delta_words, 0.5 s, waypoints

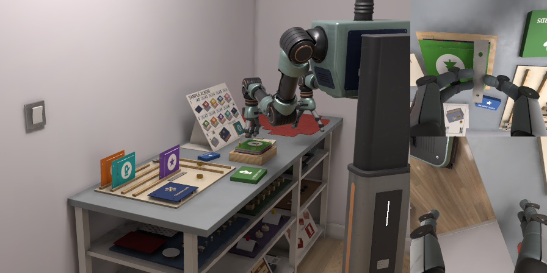R 486 623 2438, 8 100 -1, -67 6 74, 126, tips 0 -81 142, 12 80 143, -12 80 143. L 204 628 2284, 0 100 0, -47 0 -88, 14, tips 0 16 130, 12 -15 130, -12 -15 131. Base. Camera 741, 0 26 96, 100 0 0

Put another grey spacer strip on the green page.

R right 0t500500501i500500500m500500500 L left 12 down 22 near 5 close 14t500496498i500504498m500502499 B500500500
